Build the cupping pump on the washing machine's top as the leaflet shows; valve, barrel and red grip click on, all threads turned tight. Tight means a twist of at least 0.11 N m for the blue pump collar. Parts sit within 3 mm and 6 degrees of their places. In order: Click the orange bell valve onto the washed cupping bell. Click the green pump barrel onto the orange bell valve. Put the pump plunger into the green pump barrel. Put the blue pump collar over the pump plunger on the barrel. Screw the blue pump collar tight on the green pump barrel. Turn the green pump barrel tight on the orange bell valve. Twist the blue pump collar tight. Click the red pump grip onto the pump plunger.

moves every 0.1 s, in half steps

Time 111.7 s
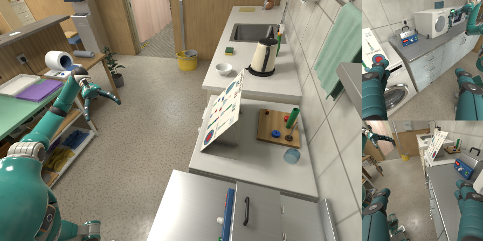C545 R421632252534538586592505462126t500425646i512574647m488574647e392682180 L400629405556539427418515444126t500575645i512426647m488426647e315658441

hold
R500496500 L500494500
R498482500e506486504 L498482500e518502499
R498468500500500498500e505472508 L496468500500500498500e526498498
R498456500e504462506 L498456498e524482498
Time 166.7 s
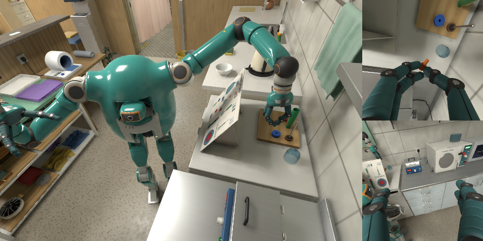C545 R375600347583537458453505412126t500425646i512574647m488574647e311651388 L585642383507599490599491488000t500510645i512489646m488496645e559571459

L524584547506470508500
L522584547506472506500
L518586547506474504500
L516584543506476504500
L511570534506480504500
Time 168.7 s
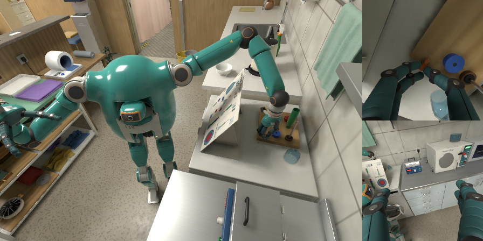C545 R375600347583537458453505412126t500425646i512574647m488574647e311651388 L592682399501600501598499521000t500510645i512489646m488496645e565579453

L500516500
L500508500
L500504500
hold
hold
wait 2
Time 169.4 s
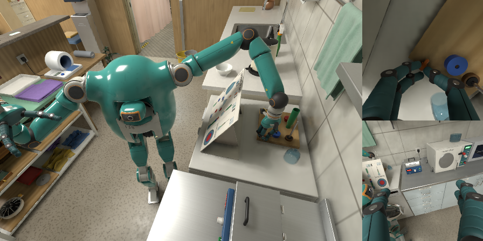C545 R375600347583537458453505412126t500425646i512574647m488574647e311651388 L592684399501600501598498521000t500510645i512489646m488496645e565580452

L500504500
L500506500
L500506500
L500506500
L500506500
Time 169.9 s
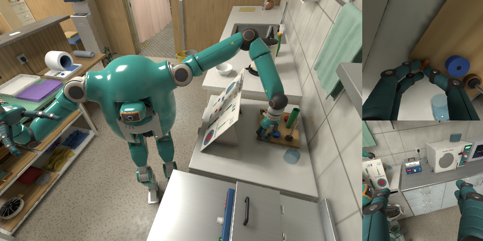C545 R375600347583537458453505412126t500425646i512574647m488574647e311651388 L592686399501600500598498521000t500510645i512489646m488496645e566580452

L500506500
L500500500
hold
hold
hold
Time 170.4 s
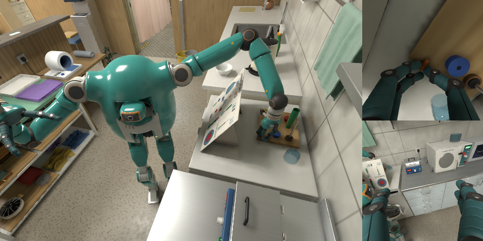C545 R375600347583537458453505412126t500425646i512574647m488574647e311651388 L592685399501600501598498521000t500510645i512489646m488496645e566580452

hold
hold
Lt500498499i500503499
Lt500499500i500501500
L500502500t500501500i500499500m500498500
Lt500503500i500497500m500497500
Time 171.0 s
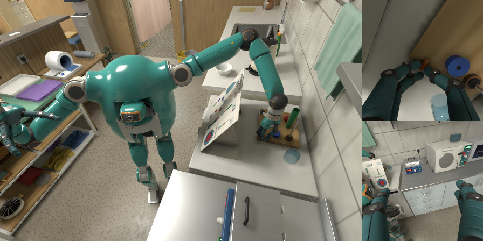C545 R375600347583537458453505412126t500425646i512574647m488574647e311651388 L592685399502600500598498521002t500511645i512488646m488495644e566580452

Lt500504500i500496500m500495500
Lt500508500i500492500m500490501
Lt500507500i500491500m500490501
Lt500507501i500491501m500492502
Lt500503500i500492501m500495501
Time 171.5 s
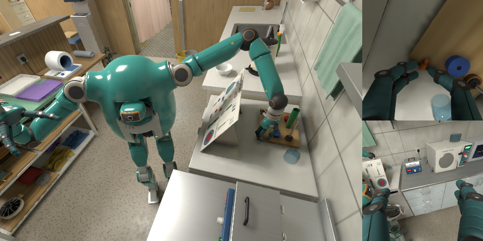C545 R375600347583537458453505412126t500425646i512574647m488574647e311651388 L592686399501600501598498521020t500520645i512481646m488484646e566581452

Lm500497501
hold
Lt500499500
Li500497501
Li500497502
L500500500
L500496500
L500492500i500498501
L500484500i500500501
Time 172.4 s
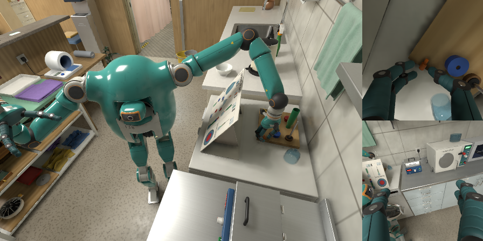C545 R375600347583537458453505412126t500425646i512574647m488574647e311651388 L592685399501600501598499521023t500519645i512476647m488482646e565580452

L500478500i500504499
L500474500i500505499
L500480500
L500490500
hold
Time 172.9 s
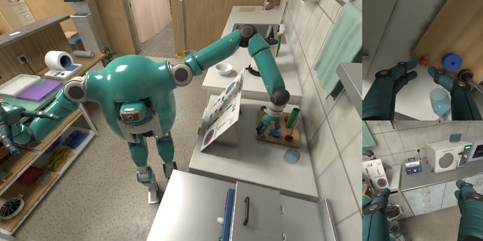C545 R375600347583537458453505412126t500425646i512574647m488574647e311651388 L592680399502600501598498521020t500519645i512481647m488482646e564577454

hold
L500500500498510498500t500497500i500504500m500502500
L500500500496522498500t500498499i500502499
L500500500496542500500t500498500i500503500m500502500
L500500500494560500500t500498499i500502499m500502499
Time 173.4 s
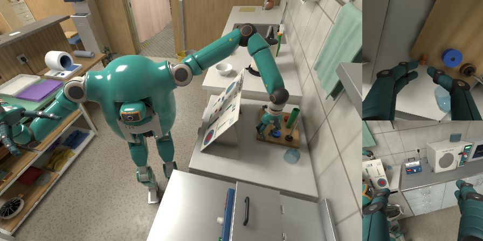C545 R375600347583537458453505412126t500425646i512574647m488574647e311651388 L592679399502600498600498503016t500517645i512483646m488484646e563577454

L500500500490576500500t500499501i500501500m500501500
L498500500488586502500t500498500i500501500m500502500
L500500500488588504500t500496499i500504499m500504499
L500502498488590504500t500501500i500500501m500500501
L500502496490592506500m500499501
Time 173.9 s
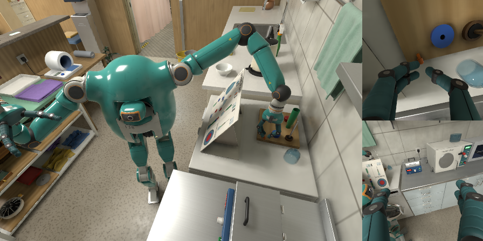C545 R375600347583537458453505412126t500425646i512574647m488574647e311651388 L591679399493599488572497431010t500514644i512486646m488487646e563577456

L500500498492590508500i500498501
L500500498492590508500m500499500
L500502496492590510500
L500502496494590512500
L500500496496590512500
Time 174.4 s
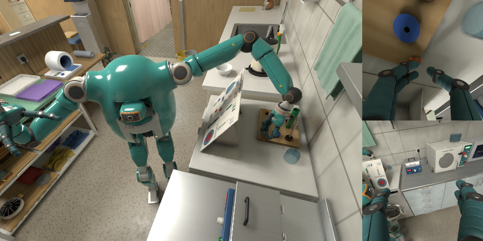C545 R375600347583537458453505412126t500425646i512574647m488574647e311651388 L591680398474596495496493400015t500517645i512484647m488485647e567584451

L498500494496592512500
L498502494498590512500
L498502494500590512500
L498502494502590512500
L496500494506590512500
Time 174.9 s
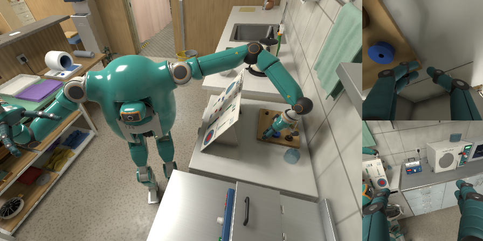C545 R375600347583537458453505412126t500425646i512574647m488574647e311651388 L590680397468593520422486438015t500517645i512484647m488485647e571593441

L496500492508590512500e504522456
L496502492508588512500
L494500494508588512500
L494502496512590510500
L494502496512588508500
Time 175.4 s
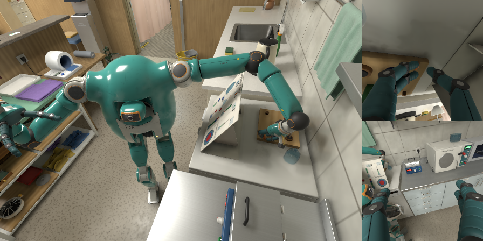C545 R375600347583537458453505412126t500425646i512574647m488574647e311651387 L590680396488587548404478517015t500517645i512484647m488485647e571598432

L494502496512580506500
L496500496510568504500
L496500498508548502500
L498500500504528502500
L498500500502512502500
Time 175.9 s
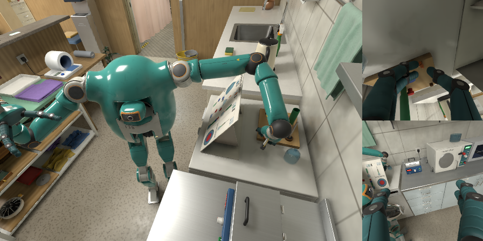C545 R375600347583537458453505412126t500425646i512574647m488574647e311651387 L589680396514583554428471563015t500517645i512484647m488485647e571598431

hold
L500502500500500500500
hold
hold
L500502502
L502504506
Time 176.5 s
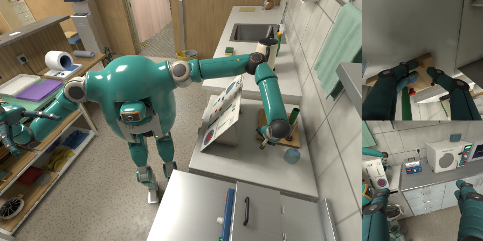C545 R375600347583537458453505412126t500425646i512574647m488574647e311651388 L589680396515583554429471564015t500517645i512484647m488485647e571599431

L504508508
L504512510
L502514510
L502514506
L502510504
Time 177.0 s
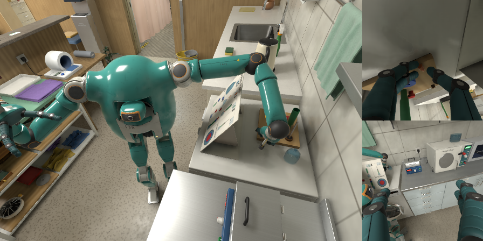C545 R375600347583537458453505412126t500425646i512574647m488574647e311651387 L590683398515583554429471564015t500517645i512484647m488485647e571599432

L500508502
hold
hold
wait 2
L500504500
L500506500
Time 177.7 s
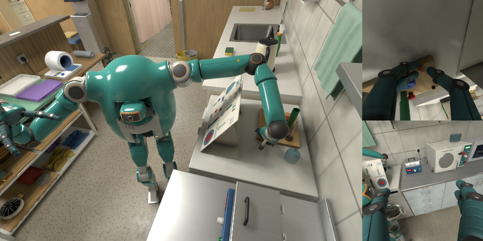C545 R375600347583537458453505412126t500425646i512574647m488574647e311651387 L590685398515583554429471564015t500517645i512484647m488485647e571599431

L502506500
L502506500
L500506500
L500506500
L500506500
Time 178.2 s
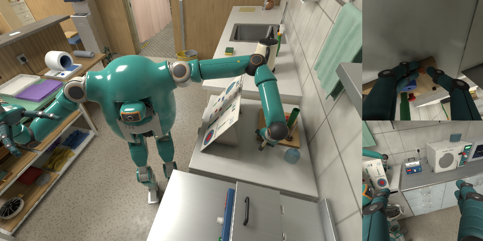C545 R375600347583537458453505412126t500425646i512574647m488574647e311651387 L590686398515583554428471564014t500517645i512484647m488485646e571600431

L500500500
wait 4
Lm500499501
hold
L498502500
L498506500500502500500m500498500
hold
hold
Lm500497501
